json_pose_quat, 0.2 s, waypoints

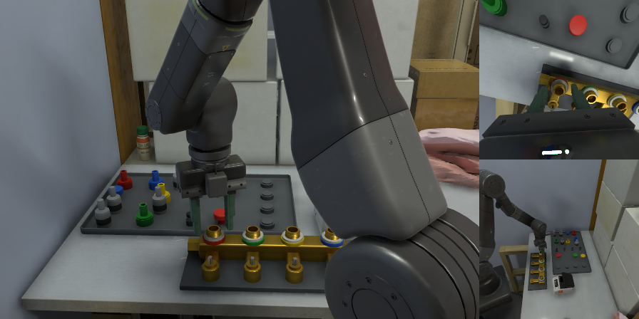R 449 83 825, 0 0 -100, -2 -100 0, 47. Base. Camera -186 249 1228, 87 -30 -39, -33 -94 -1
{"arm": {"position": [0.449, 0.083, 0.825], "rotation": [0.001, 1.000, -0.012, -0.001], "gripper": 0.047}, "base": [0.000, 0.000, 0.000]}

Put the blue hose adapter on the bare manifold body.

{"arm": {"position": [0.458, 0.084, 0.857], "rotation": [0.001, 1.000, 0.012, -0.001]}}
